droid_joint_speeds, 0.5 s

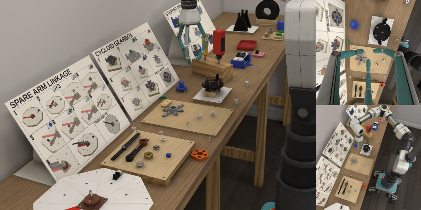R joints 96 42 -86 105 -86 96 83, 470 -110 180, -1 0 -100, -94 34 1, 36, tips 0 -24 200, 21 12 200, -21 12 200. Torso joints 337. Camera -207 1316 770, 46 -77 -44, -87 -48 -6

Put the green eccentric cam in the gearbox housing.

[-0.01, -0.07, 0.03, -0.18, -0.02, 0.03, -0.98, 0.80, 0.000, 0.000, 0.000, 0.000, 0.000, 0.000, 0.000, 0.000, 0.000, 0.000]
